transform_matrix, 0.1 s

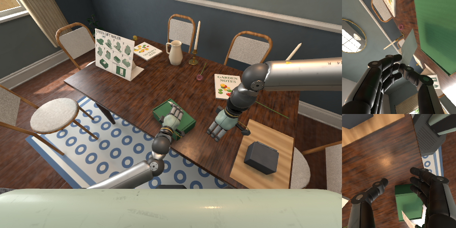R 409 -225 946, -4 5 -100, -64 77 7, 49, tips 0 -34 145, 23 33 146, 0 32 146, -23 33 146. L 543 -22 950, 95 -26 -16, 5 63 -77, 0, tips 0 8 144, 23 -3 146, 0 -5 147, -23 2 143. Base. Head 0 55. Camera 127 -1 1497, 57 0 -82, 0 -100 0
right matrix: -0.770 -0.637 -0.044 0.409 -0.638 0.768 0.053 -0.225 0.000 0.069 -0.998 0.946; gripper: 0.049; thumb: 0.000 -0.034 0.145; index: 0.023 0.033 0.146; middle: 0.000 0.032 0.146; ring: -0.023 0.033 0.146
left matrix: -0.306 0.046 0.951 0.543 -0.727 0.634 -0.264 -0.022 -0.615 -0.772 -0.161 0.950; gripper: 0.000; thumb: 0.000 0.008 0.144; index: 0.023 -0.003 0.146; middle: 0.000 -0.005 0.147; ring: -0.023 0.002 0.143
base: 0.000 0.000 0.000
head: 0.001 0.959

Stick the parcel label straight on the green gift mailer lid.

right matrix: -0.759 -0.650 -0.044 0.443 -0.651 0.757 0.054 -0.199 -0.002 0.069 -0.998 0.940; thumb: 0.000 -0.035 0.145; middle: 0.000 0.033 0.146
left matrix: -0.303 0.061 0.951 0.542 -0.716 0.644 -0.269 -0.024 -0.629 -0.763 -0.151 0.931; thumb: 0.000 -0.001 0.140; index: 0.023 -0.001 0.146; middle: 0.000 0.010 0.140
head: 0.002 0.959
